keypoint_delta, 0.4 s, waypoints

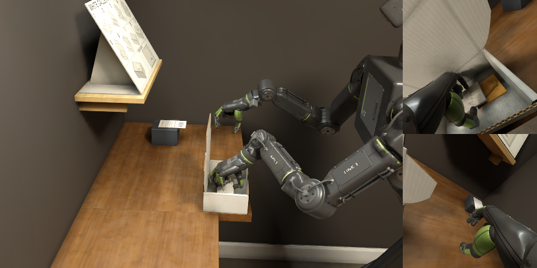R 115 664 1514, -19 98 7, -92 -21 33, 50, tips 15 14 124, 24 79 125, 6 79 126, -10 41 66, -22 39 60. L 103 773 1242, -4 100 0, 100 4 -9, 31, tips 16 -16 110, 16 -79 112, 6 -45 63, -10 -43 56, -22 -41 51. Base. Camera 1593, 1 42 91, 100 -3 0

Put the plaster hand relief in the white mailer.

R500500500496499501504501498t500500500i500500500m500500500r500500500l500500500 L499500499485499501515500498t500482496i504520492m500500500r500501500l501500501 B500500500
